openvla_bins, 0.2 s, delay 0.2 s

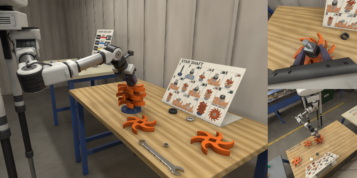R -16 -47 1106, 36 54 76, 85 14 -50, 46. Base. Camera 446, 0 -96 -29

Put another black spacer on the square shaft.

128 128 128 128 128 128 154 128 128 128
